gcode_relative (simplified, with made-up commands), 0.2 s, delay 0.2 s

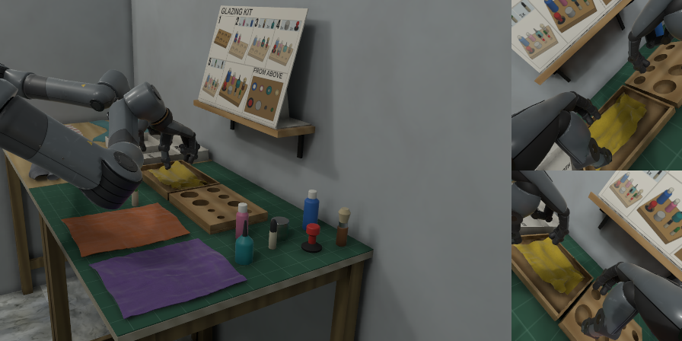R 604 48 126, 6 2 -100, 98 21 6, 55, tips 17 11 124, 27 82 125, 6 83 124, -13 40 67. L 612 228 124, 6 0 -100, -98 21 -6, 55, tips 16 -11 124, 27 -82 125, 6 -83 125, -13 -40 67. Base. Camera 49 -1109 531, 55 77 -32, 82 -57 5

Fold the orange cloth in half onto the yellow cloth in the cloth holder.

T1 G91 G1 X-23.3 Y-23.6 Z0.5 A-0.1 B0.4 C0.0 S55.2
T2 G91 G1 X-22.6 Y-23.6 Z0.3 A-0.1 B0.2 C-0.2 S55.2
